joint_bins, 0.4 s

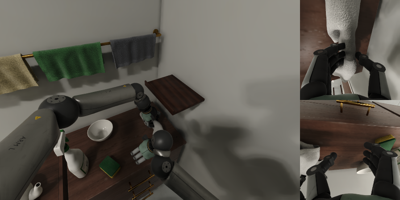R joints 5 9 -46 125 54 -101 -126, 429 -17 89, 30 30 -90, -54 84 10, 69, tips 0 -44 145, 23 43 146, 0 43 146, -23 43 147. L joints 83 2 -101 64 -56 -2 -98, 623 -108 78, 17 -31 -93, 33 -88 35, 23, tips 0 22 145, 23 -19 146, 0 -19 147, -23 -20 146. Torso joints 773. Base. Head -8 42. Camera 138 -12 706, 73 -10 -67, -14 -99 0

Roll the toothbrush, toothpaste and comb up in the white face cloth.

128 128 128 128 128 128 128 141 128 128 128 128 128 128 128 128 128 128 128 128 126 129 129 130 134 126 127 16 128 128 128 128 128 128 128 128 128 128 128 128 128 128 128 128 128 128
